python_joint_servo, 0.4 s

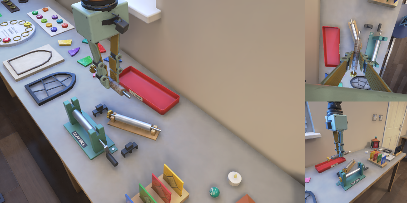R joints -35 44 98 1 39 -58, 688 458 173, -2 -1 -100, -100 -5 2, 23. Torso joints 155. Camera 390 -100 702, 45 53 -72, 76 -65 0
arm.servo_j([-0.606, 0.775, 1.711, 0.011, 0.678, -1.021])
arm.gripper.move(0.023)
torso.move(0.155)

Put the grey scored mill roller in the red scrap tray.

arm.servo_j([-0.559, 0.868, 1.490, 0.001, 0.786, -1.096])
arm.gripper.move(0.000)
